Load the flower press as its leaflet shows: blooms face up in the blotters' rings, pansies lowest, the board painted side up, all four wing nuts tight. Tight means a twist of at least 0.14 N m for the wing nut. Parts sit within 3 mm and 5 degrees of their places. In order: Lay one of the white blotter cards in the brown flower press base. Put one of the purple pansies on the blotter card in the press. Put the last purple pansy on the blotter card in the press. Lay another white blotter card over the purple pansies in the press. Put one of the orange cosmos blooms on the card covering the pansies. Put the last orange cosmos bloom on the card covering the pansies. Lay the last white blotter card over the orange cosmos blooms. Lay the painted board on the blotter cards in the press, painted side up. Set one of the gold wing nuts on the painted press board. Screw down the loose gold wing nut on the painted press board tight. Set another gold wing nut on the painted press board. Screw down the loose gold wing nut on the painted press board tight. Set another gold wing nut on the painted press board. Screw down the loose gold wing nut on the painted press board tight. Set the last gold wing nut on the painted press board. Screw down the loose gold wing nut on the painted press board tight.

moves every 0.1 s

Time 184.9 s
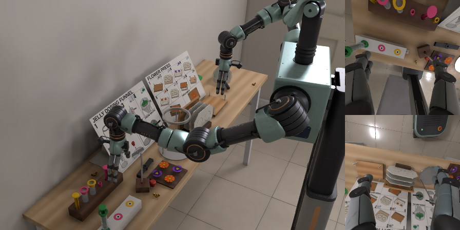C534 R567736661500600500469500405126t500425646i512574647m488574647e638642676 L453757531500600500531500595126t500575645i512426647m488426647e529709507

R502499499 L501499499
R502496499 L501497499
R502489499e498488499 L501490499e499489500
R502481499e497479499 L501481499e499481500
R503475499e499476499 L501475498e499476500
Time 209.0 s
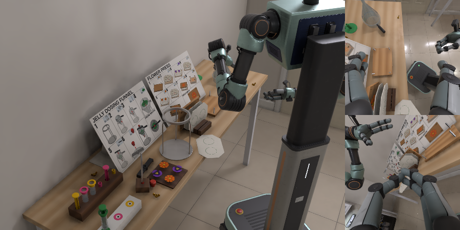C534 R632768691400505494501582557000t500496645i512505646m488504646e712719633 L580736700539578549581496442126t500585640i512417641m488417641e568721599

B498560500
B498566500
B498568500
B498568500
B498570500
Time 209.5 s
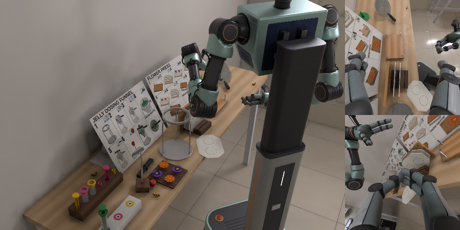C534 R596768676400505494501582557000t500496645i512505646m488504646e680719620 L545737686540578549581495442126t500585640i512417641m488417641e537721586

B498568500
B498564500
B498560500
B498553500
B498545500
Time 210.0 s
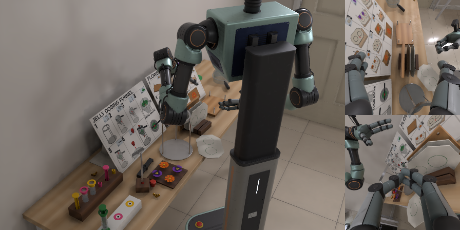C534 R569768665400505494501582557000t500496645i512505646m488504646e650719608 L517737674540578549581495442126t500585640i512417641m488417641e506721574

B498536500
B499527500
B500516500
hold
hold
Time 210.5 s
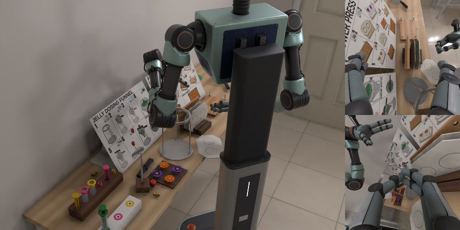C534 R557768660400505494501582557000t500496645i512505646m488504646e639719603 L505737670540578549581495442126t500585640i512417641m488417641e495721569

hold
hold
hold
hold
hold
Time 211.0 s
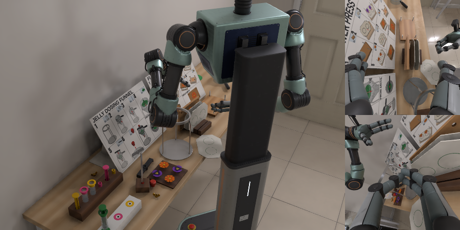C534 R558768660400505494501582557000t500496645i512505646m488504646e639719603 L506737670540578549581495442126t500585640i512417641m488417641e495721569

hold
hold
hold
hold
R500502499 L500502499
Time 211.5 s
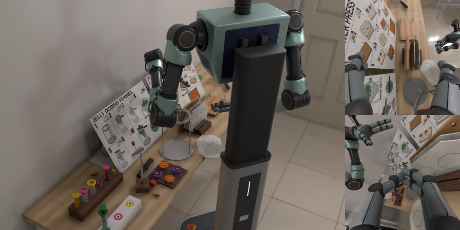C534 R558768660400505494501582557000t500496645i512505646m488504646e639719603 L506737670540578549581495442126t500585640i512417641m488417641e495721569

R500508499e500509500 L500508499e500509500
R500516500e500518500 L500517499e500518500
R501523500e500523501 L501523500e501523500
R501525500e499522502 L501525500e502522499
R500526499e499523502 L501525500e502522499
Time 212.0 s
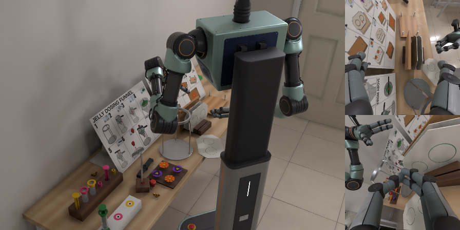C534 R558779661400505494501582557000t500496645i512505646m488504646e638728604 L506748670540578549581495442126t500585640i512417641m488417641e496729568

R500522499e499522500 L500521499e500522500
R500520499e500521500 L500519499e500521500
R501518499e501521499 L500518499e499521501
R501511500e502517497 L501512500e497519502
R501504500
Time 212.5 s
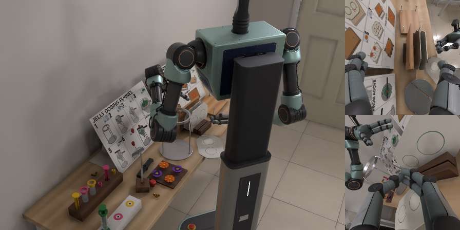C534 R558788660400505494501582557000t500496645i512505646m488504646e639739603 L506756670540578549581495442126t500585640i512417641m488417641e495740569

hold
L500499499
hold
hold
R510504489496500500500t500500499i500499500
